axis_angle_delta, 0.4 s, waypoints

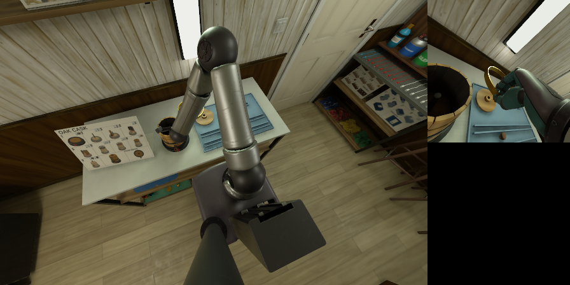R 502 115 244, 34 -18 -92, 88 -28 38, 0, tips 15 41 124, 21 56 125, 4 52 125, -13 51 122, -27 50 109. Base. Camera 0 133 918, 41 -15 -90, -35 -94 0

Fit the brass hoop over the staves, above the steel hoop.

position: -2.8 10.4 1.2; rotation: -0.03 -0.02 1.00 2.7; thumb: -0.2 1.4 -0.5; index: -0.1 -1.2 -0.5; middle: 0.0 -0.2 -0.1; ring: 0.1 -0.5 -0.2; little: 0.0 0.0 0.0
